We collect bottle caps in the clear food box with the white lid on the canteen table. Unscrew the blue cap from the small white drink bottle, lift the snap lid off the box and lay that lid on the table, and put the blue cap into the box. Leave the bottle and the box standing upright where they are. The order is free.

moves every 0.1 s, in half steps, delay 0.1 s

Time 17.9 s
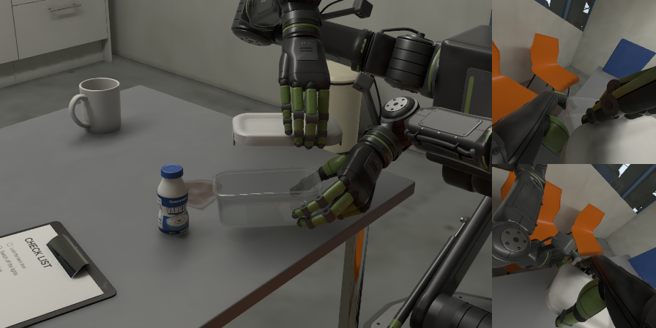C526 R532611507500600499507499400093t515492624i521601626m503600626r487600622l472595607e510592602 L524631479415553496496500600068t512496625i523413625m505414625r490457556l478458551e609597448

R517580539
R510580518
R503570505t502571489m501473498r501488501
R501556502 Lt509433475
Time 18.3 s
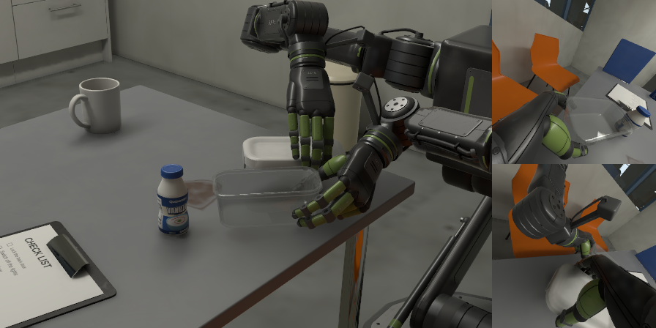C526 R534628515500600500507500400093t515492624i521601626m503600626r487600622l472595607e513599611 L524631479415553496496500600068t512496625i523413625m505414625r490457556l478458551e609597448

R502538499
R502524499
hold
hold
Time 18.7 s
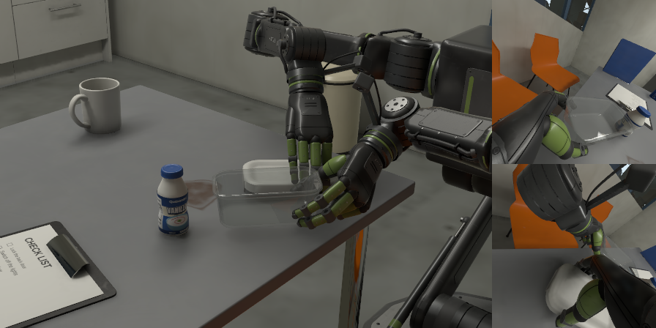C526 R534636515500600500507500400093t515492624i521601626m503600626r487600622l472595607e514601612 L524631479415553496495500600068t512496625i523413625m505414625r490457556l478458551e609597448

hold
R502498499t500548499i500478503m501482500r501492501
Rt500511502i500495501m500496500r500498500 Lt510433475
Rt500498500i500501500m500501500r500501500l500502500
